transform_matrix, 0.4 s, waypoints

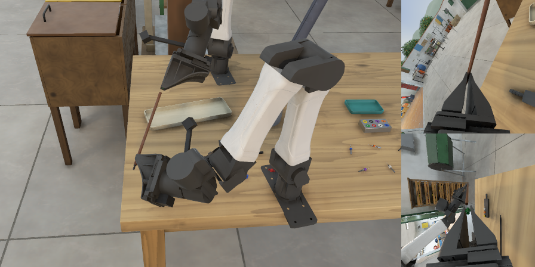R 325 70 204, 45 74 -49, 9 -59 -80, 11. L 409 219 112, 72 -63 -30, -54 -23 -81, 6. Camera 452 842 708, -21 -73 -64, -97 25 4
right matrix: 0.889 0.091 0.449 0.325 -0.316 -0.588 0.745 0.070 0.331 -0.804 -0.494 0.204; gripper: 0.011
left matrix: -0.441 -0.542 0.716 0.409 -0.743 -0.228 -0.630 0.219 0.504 -0.809 -0.302 0.112; gripper: 0.006

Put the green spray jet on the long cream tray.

right matrix: 0.871 0.058 0.488 0.336 -0.366 -0.586 0.723 0.043 0.328 -0.808 -0.489 0.214; gripper: 0.008
left matrix: -0.442 -0.561 0.700 0.406 -0.740 -0.213 -0.638 0.218 0.507 -0.800 -0.320 0.109; gripper: 0.000
